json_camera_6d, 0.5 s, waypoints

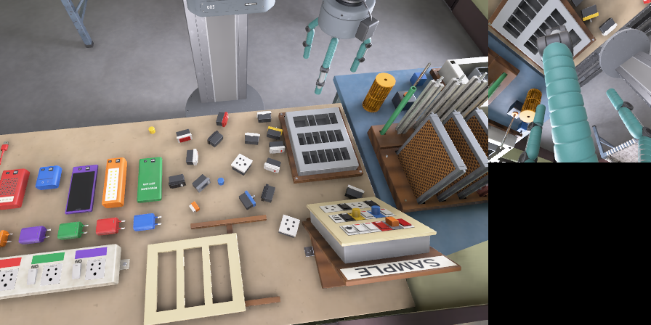R 206 -227 758, -1 49 87, -99 11 -7, 128. Base. Camera 773, 1 -49 -87
{"arm": {"position": [0.206, -0.227, 0.758], "rotation": [0.126, 0.863, -0.489, -0.992, 0.107, -0.066], "gripper": 0.128}, "base": [0.000, 0.000, 0.000]}

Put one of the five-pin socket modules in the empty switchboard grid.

{"arm": {"position": [0.206, -0.198, 0.810], "rotation": [0.125, 0.863, -0.489, -0.992, 0.107, -0.066], "gripper": 0.128}, "base": [0.000, 0.000, 0.000]}
